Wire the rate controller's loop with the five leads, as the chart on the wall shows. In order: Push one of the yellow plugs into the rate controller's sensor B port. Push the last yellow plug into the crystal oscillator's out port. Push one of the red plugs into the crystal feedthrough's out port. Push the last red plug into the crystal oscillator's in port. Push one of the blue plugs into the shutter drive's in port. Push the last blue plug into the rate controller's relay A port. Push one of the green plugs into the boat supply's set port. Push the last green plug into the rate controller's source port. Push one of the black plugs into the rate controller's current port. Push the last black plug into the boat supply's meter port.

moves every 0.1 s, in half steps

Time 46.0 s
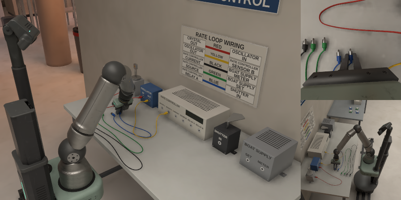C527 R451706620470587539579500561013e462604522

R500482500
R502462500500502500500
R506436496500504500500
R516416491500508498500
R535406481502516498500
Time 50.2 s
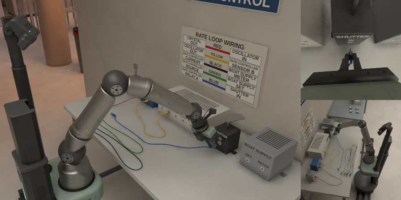C527 R572697523547587512558480421013e467604495

R517500513
R514498511
R514500509
R512500509
R512500509
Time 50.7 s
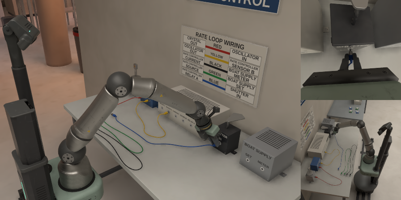C527 R576697525547587512558480421013e470606497

R514500511
R517500513
R517502513
R516500511
R514500511
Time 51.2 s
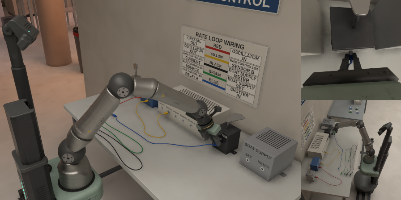C527 R578697526546588511558480421013e472608498

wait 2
R510500508
R504500504
R500500502
R498500498
R496500498
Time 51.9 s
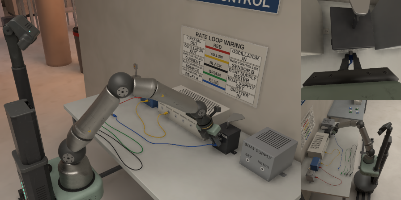C527 R578697526547587512558480421013e471607498

hold
hold
R500500500500500500500
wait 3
R500500500500500500512
hold
hold
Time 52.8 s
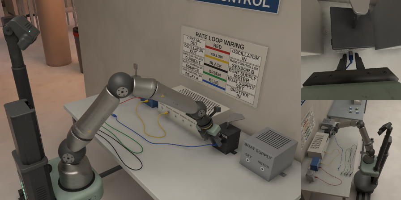C527 R578697526548587512558480421025e471607498

hold
R496494498
R486480495
R470464497500496502500
R450450508500490502500
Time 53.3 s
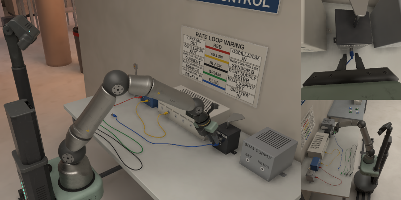C527 R573691526547587513560480422025e467604497

R431450525502482502500
R412468548502470502500
R403488564504460504500
R399498574504456504500
R397502576504454504500
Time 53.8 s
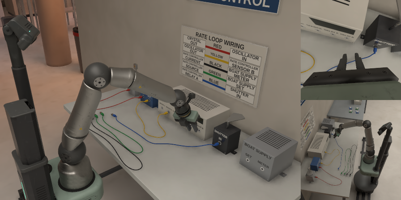C527 R547685542538588530582483446025e451596494

R395502576504454506500
R397502574502454506500
R395502576502454506500
R395502576502454506500
R395502572502454506500
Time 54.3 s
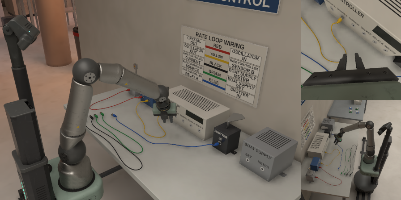C527 R518686562517588544598488486025e440592495

R395502572502454506500
R397502572502456506500
R395502572502456508500e500500504
R395502570500454508500
R397500568500454506500
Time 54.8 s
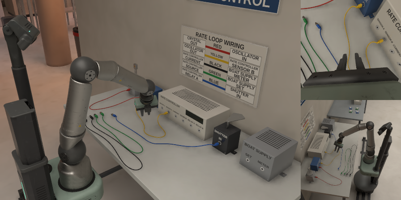C527 R492686580494588547597493524025e438591498

R395502570500454506500
R395502568498456506500
R397502568498456506500
R399504564498456504500
R408512558500460504500
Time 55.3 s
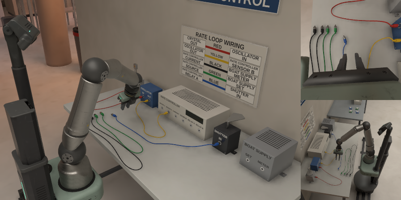C527 R460687601470588537575498566025e447594503

R424520547500468504500
R451530532498478504500
R473532519498488502500
R488522508
R496510500
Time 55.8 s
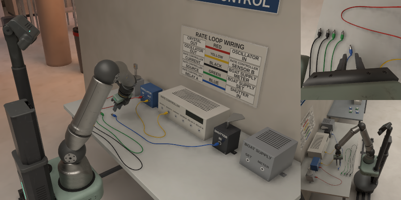C527 R450694607463588531565500576025e456599511

R502506498502500500500
R502502500
hold
hold
R496510504
R490524508
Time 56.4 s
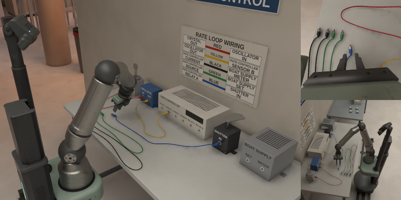C527 R450695607463587531565500576025e457600511

R486534511
R485538513
R485536513
R488530510
R492520506
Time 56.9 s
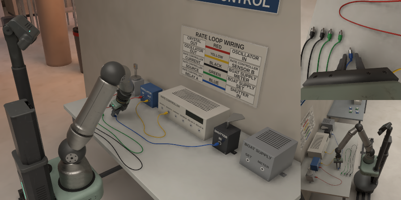C527 R446705610463587531565500576025e462603517

R496512504
R498506502
hold
hold
hold
R500500500500500500475
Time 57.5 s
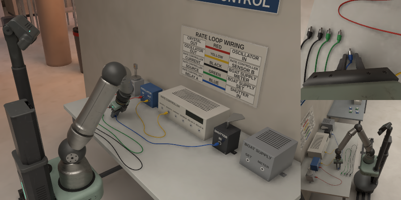C527 R445706611463587531565500576025e462604518

hold
hold
hold
R500490500
R500472500
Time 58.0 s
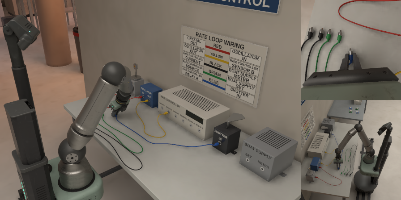C527 R445706611463587531565500576012e462603518

R502450500500502500500
R510426500500506500500
R528412495500518500500
R552408492500532500500
R570418489500544498500
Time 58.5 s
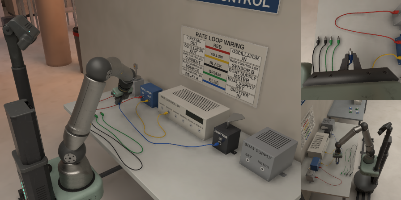C527 R452685610468588536575499566012e449596510

R582436487502552498500
R587452482502556498500
R593464474500558498500
R593476466500556498500
R592490456500556498500
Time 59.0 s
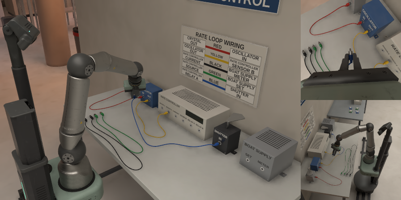C527 R479672603496588548599497514012e433590505

R592504446500558496500
R593514436500556496500
R593522430500556496500
R591532424498554498500
R585538422498552498500
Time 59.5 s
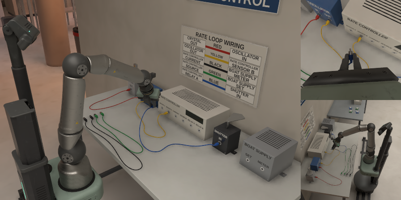C527 R504678584522588542592495461012e429590504

R583544420498550498500
R581544423498548496500
R583544424498546496500
R583546430498542498500
R582544445498536498500
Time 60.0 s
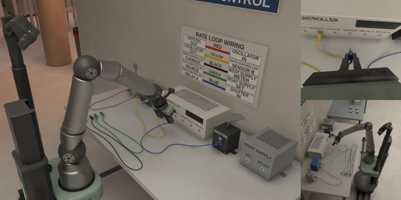C527 R528690563540588528567493426012e439592503

R573538463498526498500
R557530484500514500500
R540522494500506500500
R524512499
R510502502
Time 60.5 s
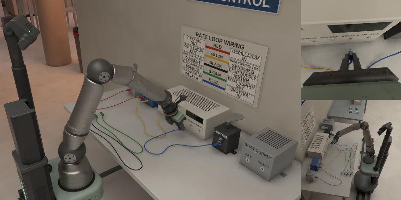C527 R540697560543587523559492420012e451596505

R502502502
hold
hold
hold
R506498504
R512500507
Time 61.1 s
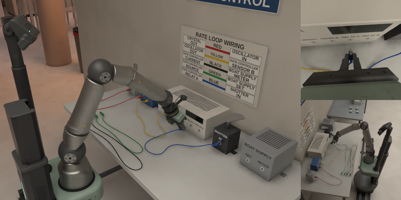C527 R541697561543587523559492420012e452596505

R518500509e520508499
R520500511e522510499
R518502511
R517500513
R514500511
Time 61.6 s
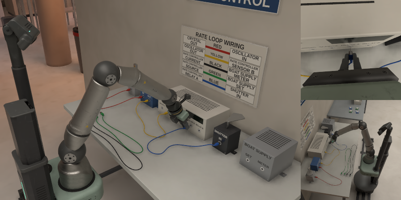C527 R546697564542588523559492420012e457599506

R512500509
R512498509
R512500511
R514500511
R517500513
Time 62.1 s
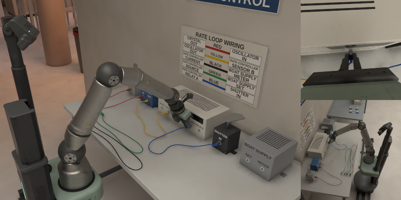C527 R548697565542588522559492420012e459600507

R517500513
R515500513
hold
hold
R510500510
R504500504
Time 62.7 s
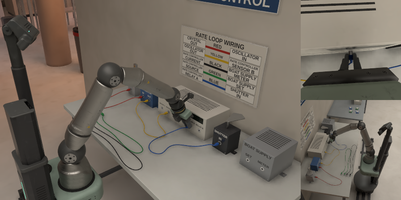C527 R548697566541589522559492420012e460601508

R500500502
R496500498
hold
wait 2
R500500500500500500500
hold
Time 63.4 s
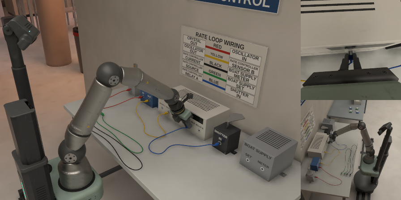C527 R548697566543587523559492420012e459600507

hold
hold
R500500500500500500513
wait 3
R496494498
R488482495498500502500
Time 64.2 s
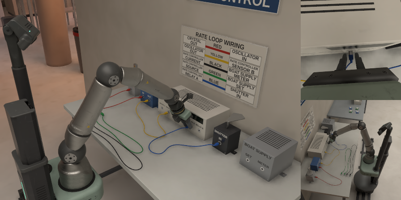C527 R548697565543587523559492420025e459600507

R476466493498498502500
R458454496500492500500
R436452505502484500500
R415464526502472502500
R400482540500462502500
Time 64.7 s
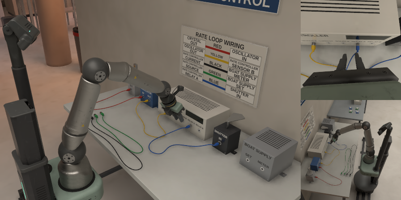C527 R536686566540587527566493426025e445594503

R392494549500456502500
R390500551502454502500
R392504551502456504500
R392504551502456504500
R390502551502454502500
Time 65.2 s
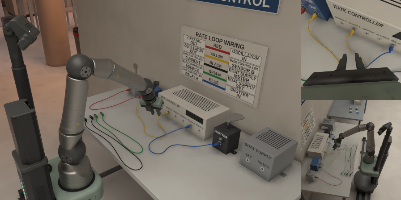C527 R503685580522588543593495462025e432590502

R390502551502454502500
R390502551500456504500
R390502549500456504500
R390502547500456504500
R392502547500456502500
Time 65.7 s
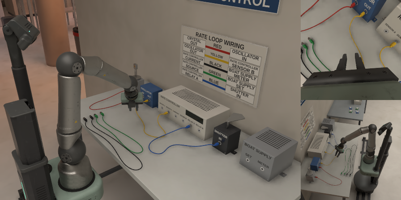C527 R473686594501588548600497504025e423589505

R390500547500454502500
R390502547500456504500
R392504547500456504500e546506500
R398506542500458504500e562508503
R410512538500462502500
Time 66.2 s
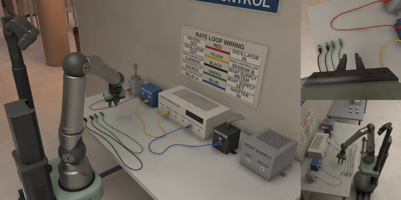C527 R443687606479588543589499545025e430590507

R427522531500470502500
R453530520500482502500
R474530509500490502500
R490522502
R500510500
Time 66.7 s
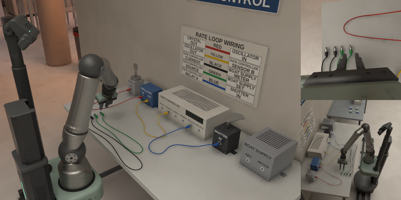C527 R431694611471587539581501559025e442593512

R502504500
hold
hold
R496510504
R494522510
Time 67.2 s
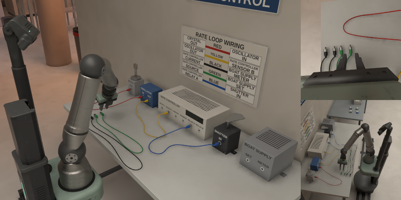C527 R431694611471587539581500559025e443594513

R491534514
R487540517
R487538515
R491530512
R494520508
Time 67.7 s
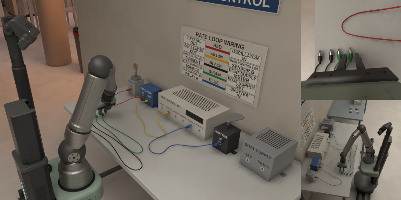C527 R428705615471587539581500559025e449598521

R496512506
hold
hold
R500500500
hold
R500500500500498500475
